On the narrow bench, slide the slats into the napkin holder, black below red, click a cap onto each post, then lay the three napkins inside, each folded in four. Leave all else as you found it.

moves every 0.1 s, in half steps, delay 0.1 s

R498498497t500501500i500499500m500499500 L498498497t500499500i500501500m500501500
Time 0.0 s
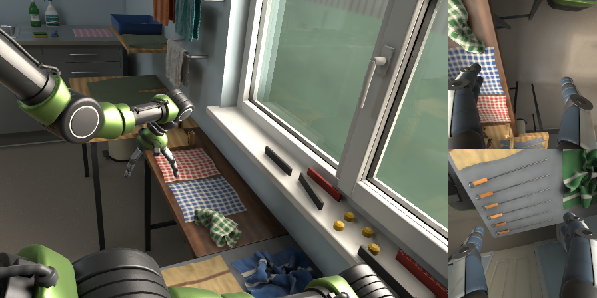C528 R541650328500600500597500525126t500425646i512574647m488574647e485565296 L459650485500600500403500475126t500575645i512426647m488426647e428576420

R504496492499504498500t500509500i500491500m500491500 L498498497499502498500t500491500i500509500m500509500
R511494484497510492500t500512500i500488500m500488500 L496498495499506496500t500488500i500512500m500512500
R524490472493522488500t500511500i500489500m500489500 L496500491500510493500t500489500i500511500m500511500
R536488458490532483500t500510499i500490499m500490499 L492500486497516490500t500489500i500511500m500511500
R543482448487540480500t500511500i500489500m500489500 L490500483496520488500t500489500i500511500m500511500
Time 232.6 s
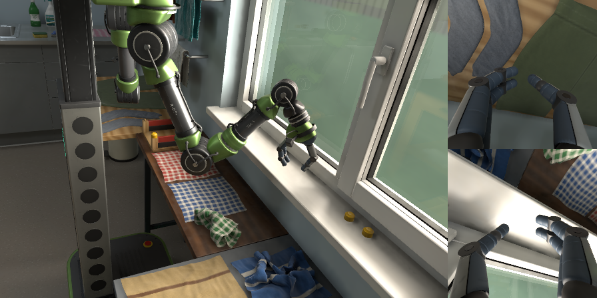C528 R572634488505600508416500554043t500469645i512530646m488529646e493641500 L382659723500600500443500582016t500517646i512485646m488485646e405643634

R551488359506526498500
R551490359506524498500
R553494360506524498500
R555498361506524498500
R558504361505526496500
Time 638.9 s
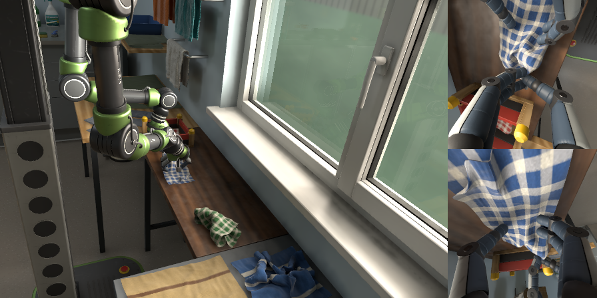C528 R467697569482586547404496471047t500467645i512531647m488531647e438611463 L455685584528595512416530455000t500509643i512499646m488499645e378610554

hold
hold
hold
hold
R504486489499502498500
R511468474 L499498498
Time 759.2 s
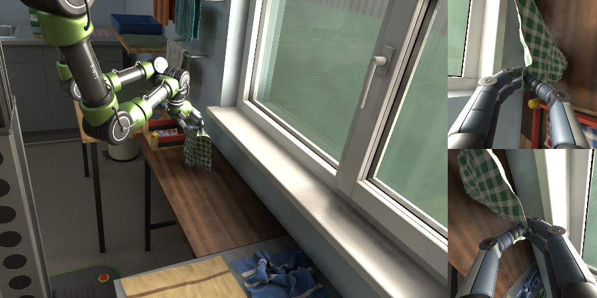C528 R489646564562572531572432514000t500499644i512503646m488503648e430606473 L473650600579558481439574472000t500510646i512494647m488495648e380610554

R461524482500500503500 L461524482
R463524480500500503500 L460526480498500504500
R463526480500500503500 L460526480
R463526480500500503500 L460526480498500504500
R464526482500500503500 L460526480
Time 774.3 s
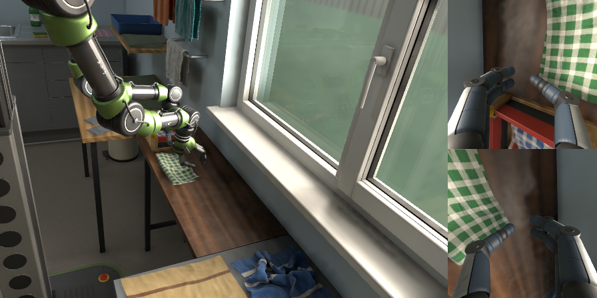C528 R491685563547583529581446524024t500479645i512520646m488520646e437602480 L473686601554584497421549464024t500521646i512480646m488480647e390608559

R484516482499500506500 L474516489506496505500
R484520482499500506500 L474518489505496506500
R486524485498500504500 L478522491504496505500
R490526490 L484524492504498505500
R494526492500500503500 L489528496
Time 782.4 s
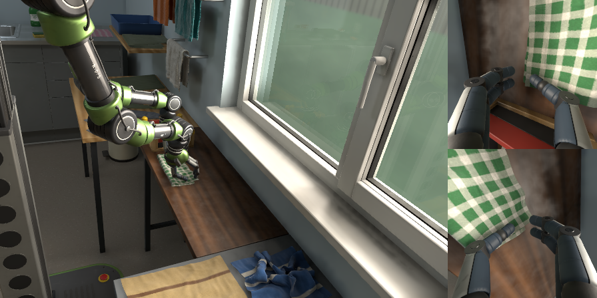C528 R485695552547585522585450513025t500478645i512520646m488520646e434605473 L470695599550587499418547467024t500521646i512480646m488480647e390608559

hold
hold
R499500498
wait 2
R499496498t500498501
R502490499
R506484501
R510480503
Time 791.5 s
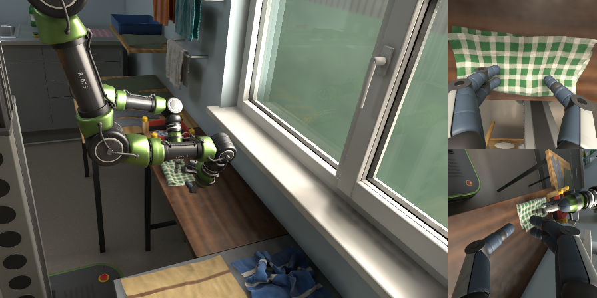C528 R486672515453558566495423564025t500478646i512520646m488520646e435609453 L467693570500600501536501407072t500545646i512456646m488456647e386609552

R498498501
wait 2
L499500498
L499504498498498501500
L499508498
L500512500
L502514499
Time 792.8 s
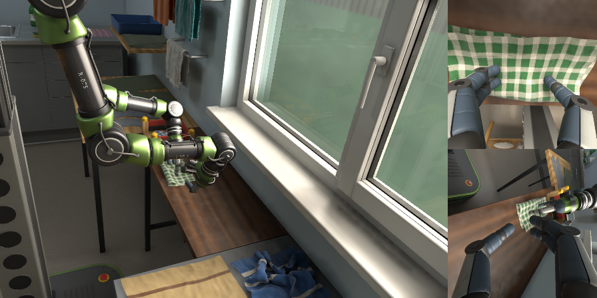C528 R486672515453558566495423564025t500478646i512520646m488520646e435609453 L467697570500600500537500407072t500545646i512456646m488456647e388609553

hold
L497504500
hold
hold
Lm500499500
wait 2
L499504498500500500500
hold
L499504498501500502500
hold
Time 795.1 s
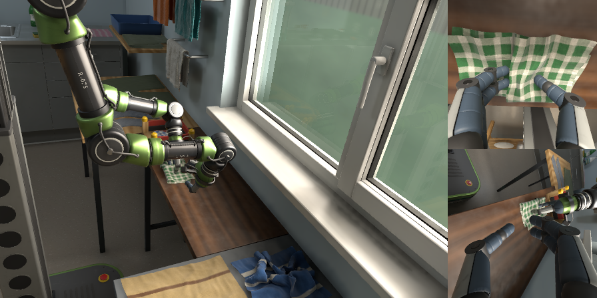C528 R486672515453558566495423564025t500478646i512520646m488520646e435609454 L467698570499600501537501407033t500524643i512473645m488475645e388609553

L499500498t500494500i500508499m500508499
L499500498t500505506i500500503m500500503
L499502498t500506506i500498503m500498503
Lt500506504
L497504500t500504503i500498502m500498502
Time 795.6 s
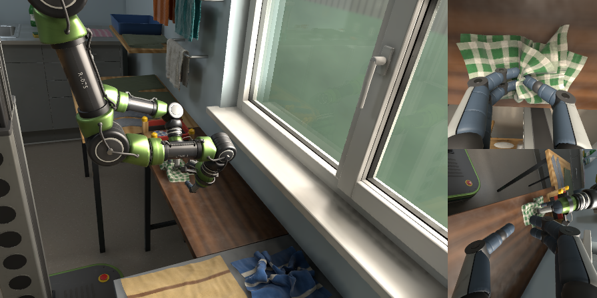C528 R486672515453558566495423564025t500478646i512520646m488520646e435609453 L467698570499600501537501407005t500510641i512488644m488489644e389609553

Lt500503502i500497502
Lt500503502m500497502
hold
hold
L497504500t500504502
Li500497502
hold
hold
L497504500
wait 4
L499500498
hold
hold
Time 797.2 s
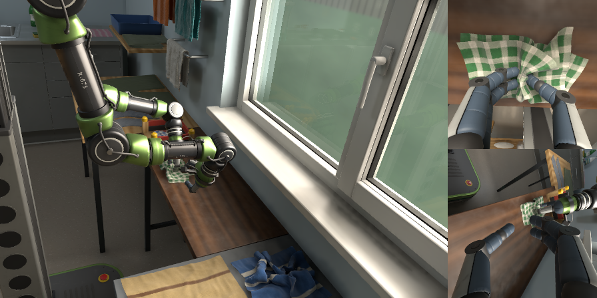C528 R486672515453558566495423564025t500478646i512520646m488520646e435609454 L467698570499600501537501407011t500514644i512486646m488487646e389609553

L497500500
L499498498
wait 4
Lt500503501i500496501m500497501
Lt500514502i500486502m500486502
Lt500525501i500475501m500474501
Lt500527500i500474500m500473500
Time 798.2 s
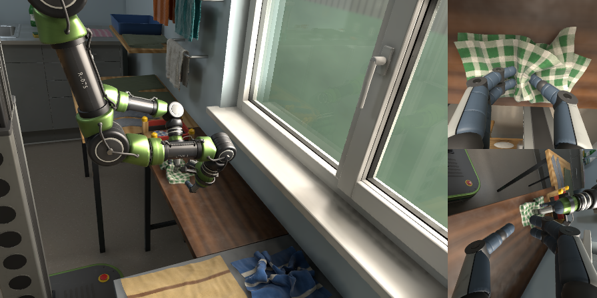C528 R486672515453558566495423564025t500478646i512520646m488520646e435609453 L468697570499600501537501407026t500522646i512478647m488479647e389609553

L497502500t500523498i500477498m500477498
Lt500516498i500483498m500483498
Lt500511498i500488498m500494499
Lt500501500i500496499m500501500
Lt500494501i500504501m500505501
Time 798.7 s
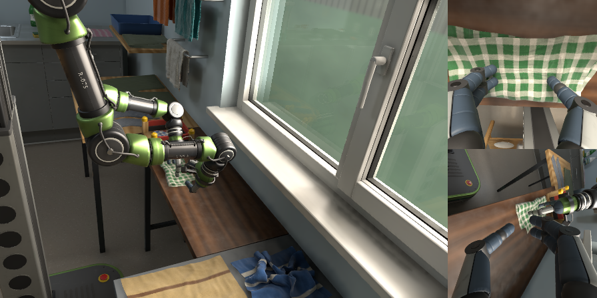C528 R486672515453558566495423564025t500478646i512520646m488520646e435609453 L467698570499600501537501407084t500551644i512450646m488452646e389609553

Lt500485501i500513501m500510501
Lt500479498i500518500m500514499
Lt500482498i500516499m500514499
Lt500488498i500512499m500511499
Lt500494500i500508500m500508500
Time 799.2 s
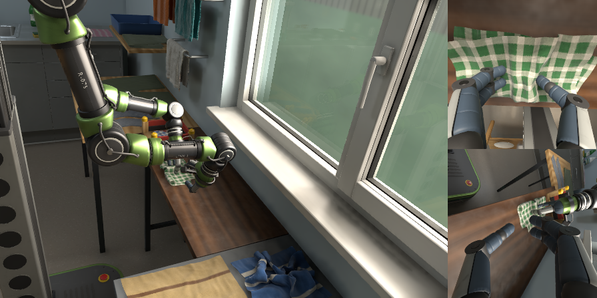C528 R486672515453558566495423564025t500478646i512520646m488520646e435609453 L467698570499600501537501407045t500530644i512467646m488467646e389609553

hold
Lt500499501
Li500502500m500502500
hold
Lt500501501
hold
Li500500501
hold
hold
hold
Lm500500501
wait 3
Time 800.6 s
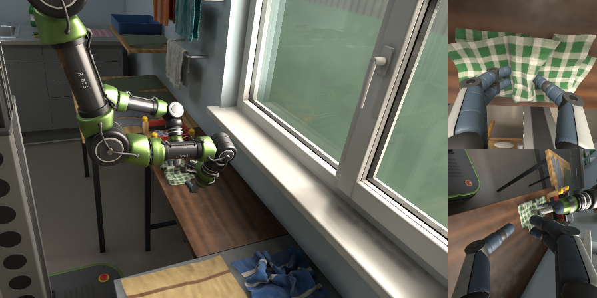C528 R486672515453558566495423564025t500478646i512520646m488520646e435609453 L467698570499600501537501407036t500527645i512474647m488474647e389609553

Lt500502500i500498500m500498500
Lt500510501i500490501m500490501
Lt500519500i500481500m500482500
Lt500520500i500480500m500480500
Lt500517499i500482499m500483499
Li500487499m500487499
Li500491499m500491499
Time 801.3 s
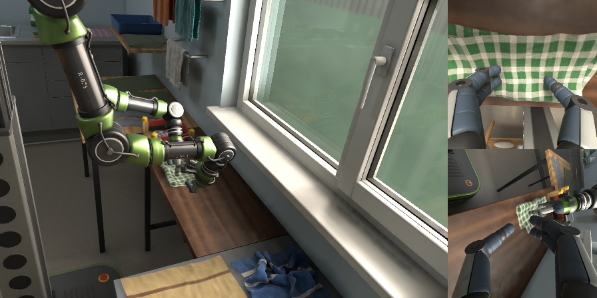C528 R486672515453558566495423564025t500478646i512520646m488520646e435609453 L467698570499600501537501407075t500547645i512455647m488455647e389609553

Li500497500m500498500
Lt500499500i500501500m500501500
L497502500t500493501i500506501m500506501
Lt500488501i500509501m500509501
L497504500t500486500i500511500m500510500
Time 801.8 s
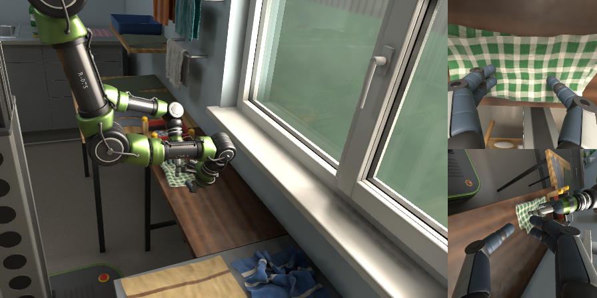C528 R486672515453558566495423564025t500478646i512520646m488520646e435609453 L467698570499600501537501407081t500548645i512450646m488450647e389609553

L497506500t500491500
L499504498t500494500i500507500m500507500
Lt500496500i500506500m500506500
Lt500497500i500504500m500504500
L497502500m500503500
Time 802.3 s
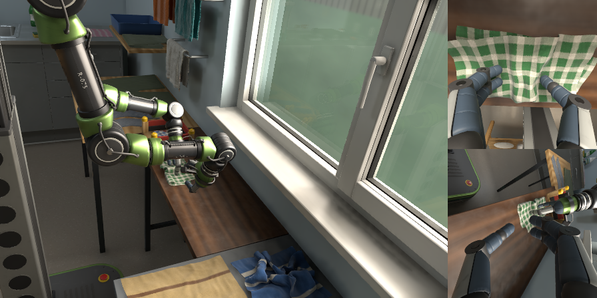C528 R486672515453558566495423564025t500478646i512520646m488520646e435609454 L468698570499600501537501407061t500538645i512460646m488460647e389609553

Li500502500
hold
hold
L497502500
Lt500499500
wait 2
L497496500
L497490500
L497480500
L497472500
L497468500t500509500i500493500m500493500
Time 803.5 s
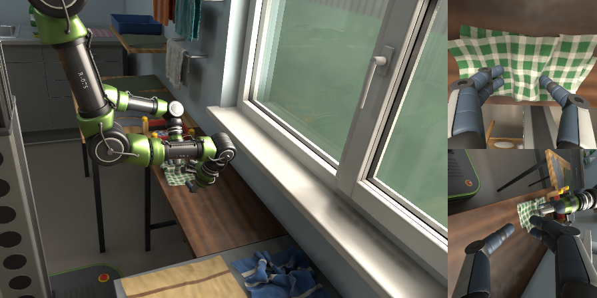C528 R486672515453558566495423564025t500478646i512520646m488520646e435609453 L467696570499600501537501407058t500537645i512462646m488462647e388609553

L499470498t500512500i500490500m500490500
L499474498t500511500
L499480498
L499488498
hold
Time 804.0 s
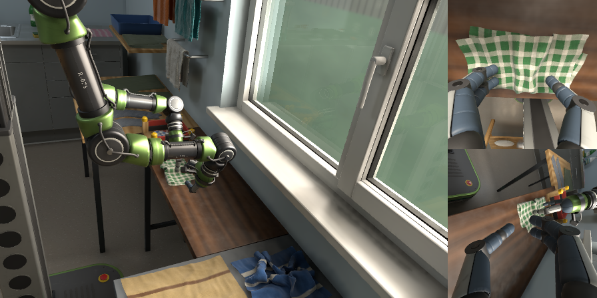C528 R486672515453558566495423564025t500478646i512520646m488520646e435609453 L467691570499600501537501407079t500549645i512453646m488453647e386609552

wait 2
R499502508 L498496504503500500500t500496500i500505500m500504500
R500506520499500496500 L499494508506500501500t500488500i500512500m500512500
R500512537498502494500 L501492514508500501500t500488500i500512500m500512500
R502518549496502491500 L502490519510500503500t500488500i500512500m500512500
R502522559496504491500 L503488520512500503500t500488500i500512500m500512500
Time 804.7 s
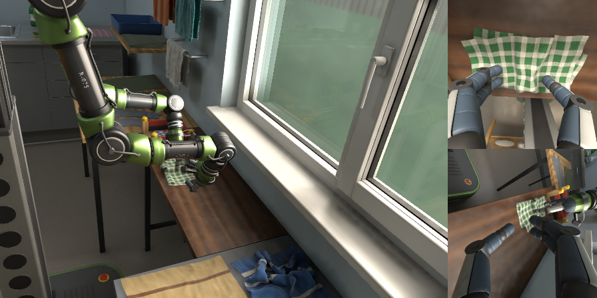C528 R486673518454559566494424564025t500478646i512520646m488520646e436609454 L467690571498600503537504407062t500540646i512461646m488461647e386609552

R501522562496504491500 L502488523514500505500t500488500i500512500m500512500
R503522563496504491500 L502488523514500505500t500488500i500512500m500512500
R503522563494504489500 L502488523514500505500t500496499i500503499m500503499
R503522563494504489500 L502488523514500505500t500486495i500511497m500511497
R504522562494504489500 L502488523514500505500t500498500i500501500m500502500
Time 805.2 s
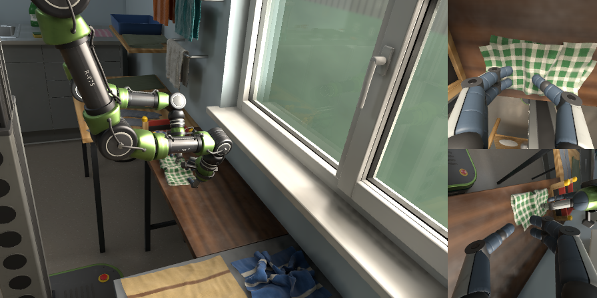C528 R487677530459564565491426567025t500478646i512520646m488520646e438607459 L468688576496599511536512408031t500524645i512477646m488476647e387609552

R504522562494504489500 L503492528514500505500t500488497i500509498m500509498
R504522562494504489500 L504496532516500505500t500503503i500499502m500500502
R504524562494504489500 L507500540518500507500t500495499i500504499m500504499
R504524562494504489500 L512504546518500507500t500506502i500497501m500497501
R506524561493504488500 L514508552518500507500i500498501
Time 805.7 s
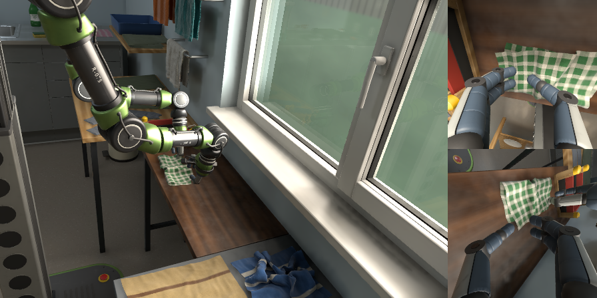C528 R488682542465569563488430570025t500478646i512520646m488520646e442605466 L469687582492597521536523409018t500517644i512482646m488482646e390609553

R506524561495504486500 L514510552520500507500
R506522558495504486500 L514510552520500507500m500499501
R504520552494504489500 L512510546518500507500
R504516542496504491500 L509506538514500505500
R502512533 L507506530511500504500
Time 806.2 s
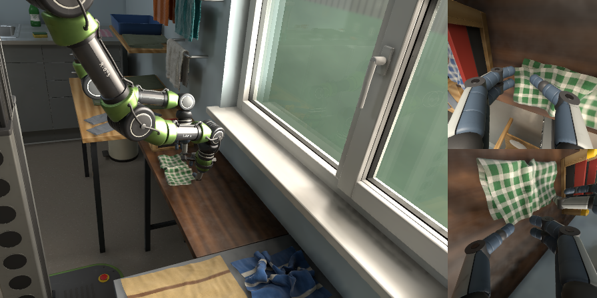C528 R490687554472574561484434573025t500478646i512520646m488520646e446601475 L472689593487593533534536413024t500521645i512480647m488480647e397607556

R502508519499502496500
R500502510 L502500509
hold
L499498498502500499500
L499498498
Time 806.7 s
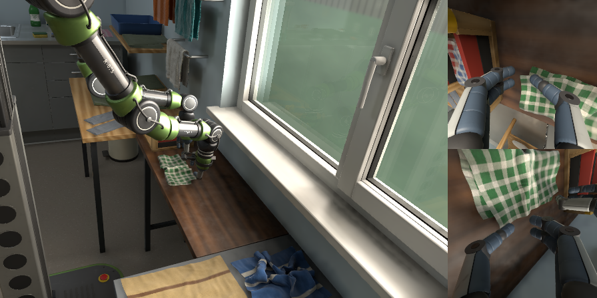C528 R490689559475576560483435574025t500478646i512520646m488520646e448598480 L473690597485591537533540415024t500521645i512480647m488480647e399606558

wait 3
R500498497
hold
hold
R499500498 L499502498
R499504498 L498504501
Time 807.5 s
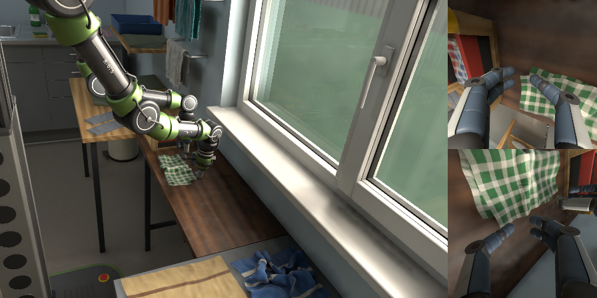C528 R490689558475576560483435574025t500478646i512520646m488520646e448598480 L473690597485591538534541415024t500521645i512480647m488480647e399606558

R499508498497500500500 L498510501
R499512498 L500514503
R499516498 L500518503
R498516497 L500518503
R498516497 L498516501
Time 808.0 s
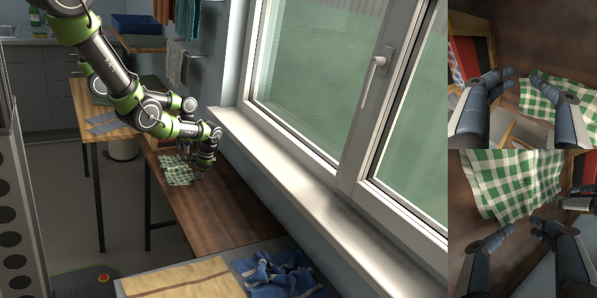C528 R491692558476577560483436575025t500478646i512520646m488520646e450597481 L473693598485591538534541415024t500521645i512480647m488480647e400605558

R499514498 L497516500
R499512498 L497512500
R499510498 L497510500
R496506495500502500500 L498506501
R497500492 L497502502
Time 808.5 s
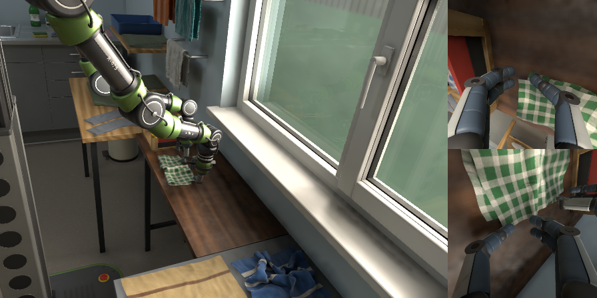C528 R491695558475577560483436575025t500478646i512520646m488520646e451595483 L473696598485591538534541415024t500521645i512480647m488480647e402605559

R494498489t500501499 L494500505
R492498486500502500500 L493500508
R492498486 L492500509
R491498484500504500500 L491498512
R492498486 L491498512
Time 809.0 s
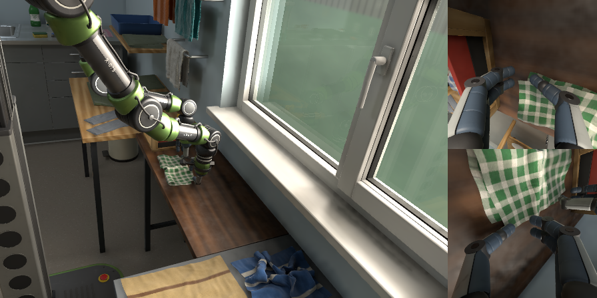C528 R490695557476577560484436575023t500479645i512520646m488520646e450597481 L472696599485591538534541415024t500521645i512480647m488480647e401605559

R491500484 L491498512
R492498486500502500500 L493500510
R492498486500502500500 L492500509
R493498488 L493500508
R496498491502502499500
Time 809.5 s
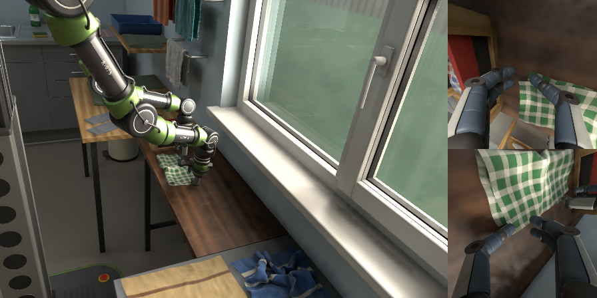C528 R488695554477577560485436576023t500479645i512520646m488520646e447600478 L471696602485591538534541415024t500521645i512480647m488480647e401605560

L495498504
Lt500501501
hold
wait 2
R500496500
R500492500
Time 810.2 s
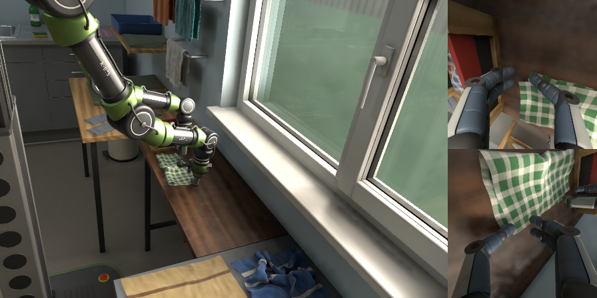C528 R488695553478576561486436575023t500479645i512520646m488520646e446601476 L470696602485591538534541415024t500521646i512480647m488480647e401605560

R501486504
R502482506
R504484512
R506490515
R508498517
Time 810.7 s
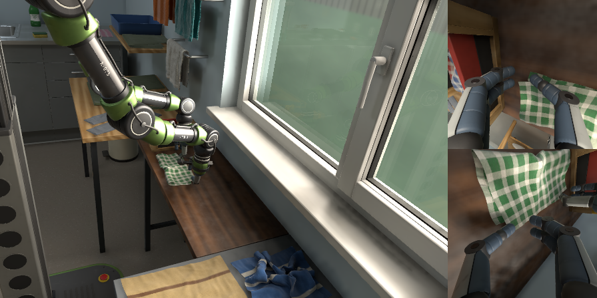C528 R489692555478576561486436575023t500479645i512520646m488520646e446601476 L470696602485591538534541415024t500521646i512480647m488480647e401605560

R506504515
R504510509
R502512506
R498514501 Lt500500499
R500510500
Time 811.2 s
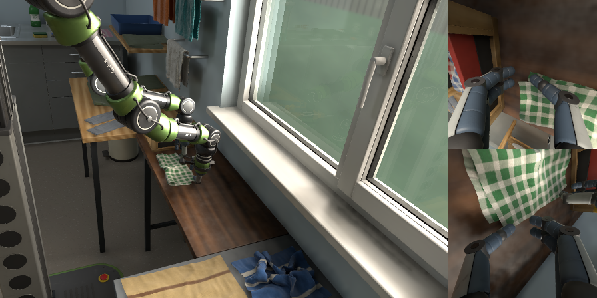C528 R490694557478576561486436575023t500479645i512520646m488520646e449598480 L470696602485591538534541415024t500521646i512480647m488480647e401605560

R498506497
R495502494500502500500
R492500489t500499501
R492500486500504500500 Lt500500501
R491498484500506500500
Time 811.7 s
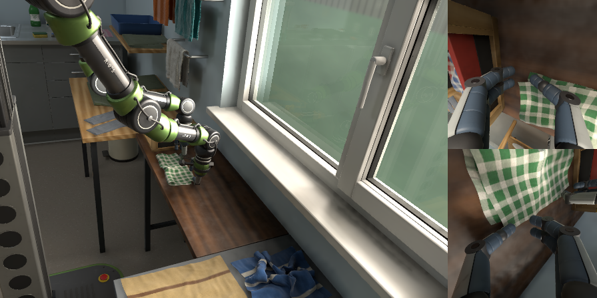C528 R490695557479576561486436576023t500480645i512520646m488520646e449598481 L470696602485591538534541415024t500521645i512480647m488480647e401605560

R491498484
R489500486501506502500t500498501
R489500486501506502500
R489500486t500497501
R491500484500504500500
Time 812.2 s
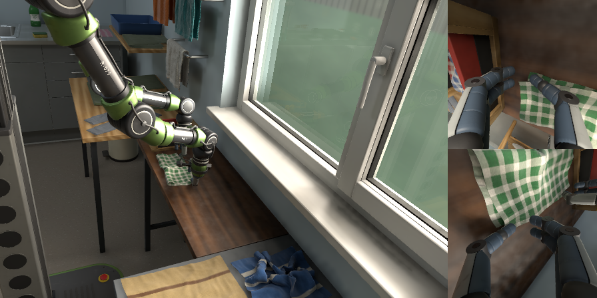C528 R488695554481576562490436576022t500480645i512520646m488520646e446600477 L470696602485591538534541415024t500521646i512480647m488480647e401605560

R493500488500504500500 L499500498t500501500
R494500492
R495500494t500496500
Lt500501500
hold
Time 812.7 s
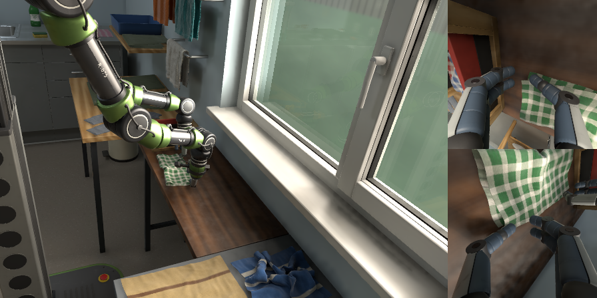C528 R487695552482576562491436576023t500480645i512520646m488520646e444602474 L470696602485591538534541415024t500521645i512480647m488480647e401605560

Rt500496501
Rt500496501
hold
R499498498 L499496498t500502500
R499490498t500495502 L499488498
R499480498 L499476498
R498468494502500499500 L497460492499508498500t500499500
R497460490t500499500 L494452485499516498500t500499500
R497464482504498499500t500503499 L492458473498528497500
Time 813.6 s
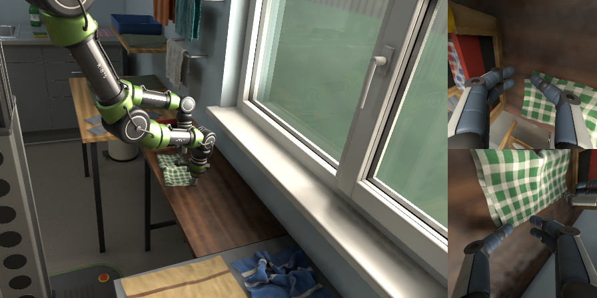C528 R487693552482576562491436576028t500475647i512520646m488520646e442603473 L470693602486591538533540415025t500522645i512480647m488480647e399605560

R499474478 L490470467496534498500
R500486483504498499500t500503499 L492484473496528498500
hold
hold
hold
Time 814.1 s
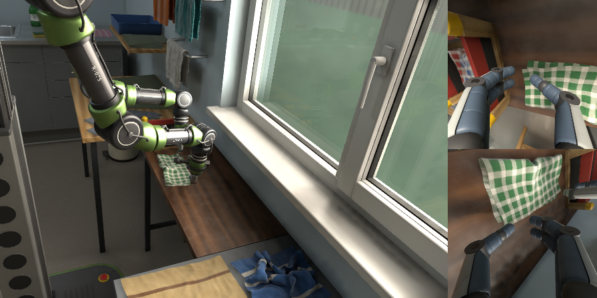C528 R487688549482575564490434575025t500478645i512520646m488520646e439605468 L469688597494592538518538409025t500521645i512480647m488480647e394607556

hold
hold
R497496490503500500500t500496500i500505500m500505500 L494494485499514498500t500504500i500496500m500495500
R498494481504498499500t500494500i500506500m500506500 L491492474498528497500t500509500i500491500m500491500
R499492476507498500500t500495500 L488490464495540496500
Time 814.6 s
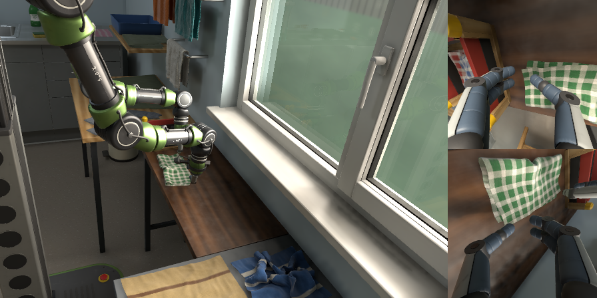C528 R487688549482575564490434574026t500478645i512521646m488521646e439605468 L469688597495593537517538409026t500522645i512479647m488479647e393607556

R498490474 L487488460495544496500
R497492472507498500500 L489488458494544495500
R500492473506498498500 L489488458492544496500
R500492473507496500500 L488488461493544498500
R500492473507496500500 L488490461493544498500
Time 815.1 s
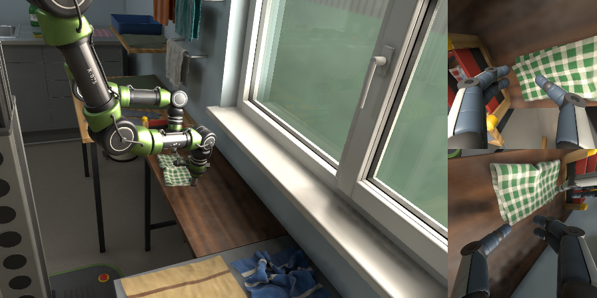C528 R487687544481572567489431571036t500473645i512526646m488526646e436607463 L467686590508594534491534406042t500530645i512471647m488471647e388609553

R500492473 L489490458492546499500
R498492474506498498500 L490494457491544502500
R498494474506498498500 L491498454491544504500
R499494476506498498500 L492502453490544507500
R498498474507498500500 L492504453492544509500
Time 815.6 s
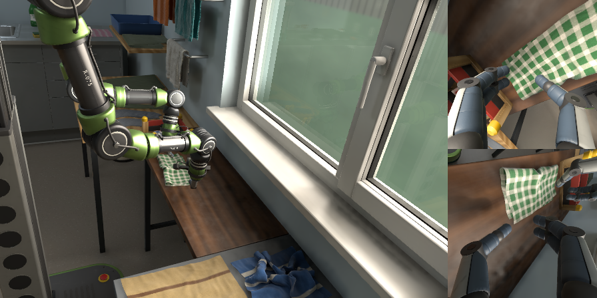C528 R487685540480569569487428568036t500473645i512526646m488526646e433608459 L466684582517595525463529412042t500530645i512471647m488471647e384610551

R498498474507498500500 L494504452490544510500
R501498474507498500500 L494506452491544512500
R501496474506498498500 L492506453491544512500
R501496474506498498500 L494506452493544510500
R498496474507498500500 L494506452494542512500
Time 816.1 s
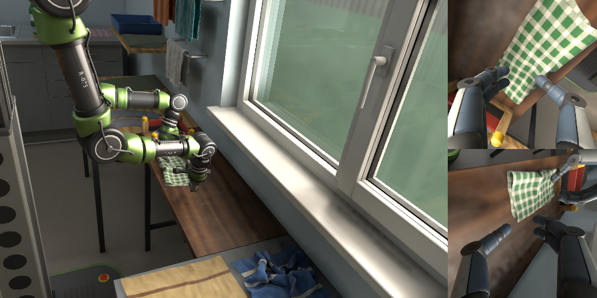C528 R487685535479566572486425565036t500473645i512526646m488526646e431609456 L465686572516598514437521425042t500530645i512471647m488471647e387609551

R498496474 L495504454494542512500
R498498474507498500500 L494506452495542514500
R501498474 L494508452495544514500
R501498474507498500500 L494512452495544514500
R501498472510498500500 L496518455497542512500
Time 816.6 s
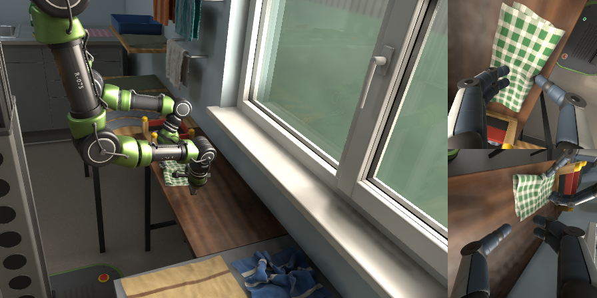C528 R487684530479563575485422561036t500473645i512526646m488526646e428610453 L464687563511599506417512446042t500530645i512471647m488471647e391609550

R501498472510496500500 L497524460496538511500
R500500473510496500500 L499526466497530510500
R502498479 L500522473496522508500
R501500484506498501500 L500516483499514506500
R500498493
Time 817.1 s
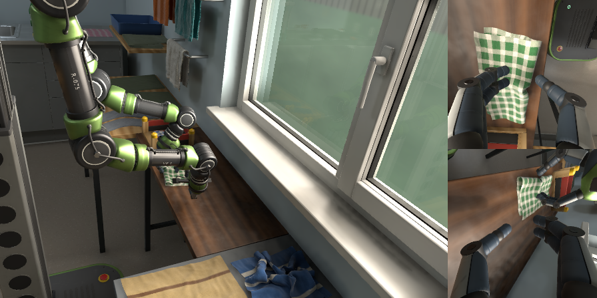C528 R488684525477558578483419556036t500473645i512526646m488526646e427610450 L464691555504600502405504468042t500530645i512471647m488471647e397607549

L498502497
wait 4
L498500501
hold
hold
hold
L497502500
